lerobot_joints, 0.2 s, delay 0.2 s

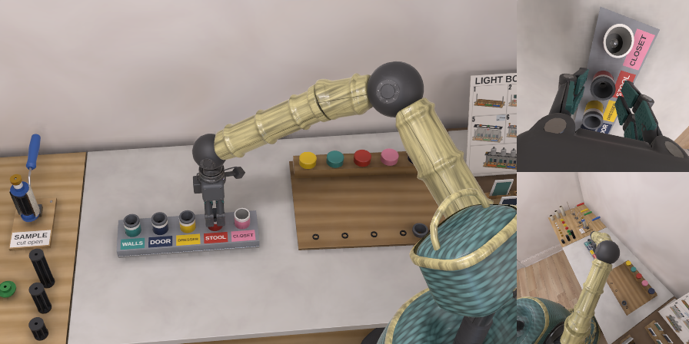R joints 126 4 38 87 -41 -54 -11, 797 52 90, 0 0 -100, -86 52 0, 58. Torso joints 549. Base. Camera -207 633 1551, 54 -39 -75, -59 -81 0
{"j1.pos": 125.7, "j2.pos": 4.2, "j3.pos": 38.1, "j4.pos": 86.8, "j5.pos": -40.7, "j6.pos": -54.5, "j7.pos": -10.6, "grip.pos": 52, "t1.pos": 549.4, "forward.pos": 0.0, "left.pos": 0.0, "turn_left.pos": 0.0}

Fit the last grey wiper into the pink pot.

{"j1.pos": 128.2, "j2.pos": 6.0, "j3.pos": 37.7, "j4.pos": 90.1, "j5.pos": -40.7, "j6.pos": -54.1, "j7.pos": -10.5, "grip.pos": 52, "t1.pos": 549.5, "forward.pos": 0.1, "left.pos": 0.0, "turn_left.pos": 0.0}
